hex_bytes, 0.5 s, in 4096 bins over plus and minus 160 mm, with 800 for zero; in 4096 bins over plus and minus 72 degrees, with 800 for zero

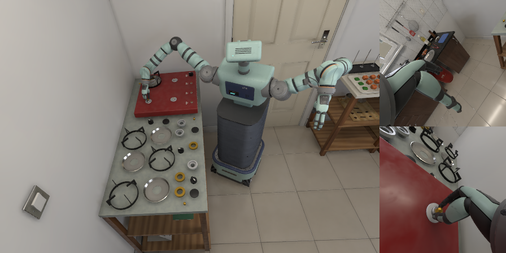R -411 1036 1259, 0 100 0, -30 0 -95, 8, tips 14 25 105, 13 53 106, 6 38 53. L 477 733 671, 0 100 0, 24 0 97, 81, tips 13 10 103, 18 -89 104, 3 -90 105. Base. Camera 1118, -7 73 68, 100 9 0

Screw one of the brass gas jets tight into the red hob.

7FB7FD748800800800C617F27A58007F48597FF7FA7EE868800800800800800800000800800800800800800800800800800800800
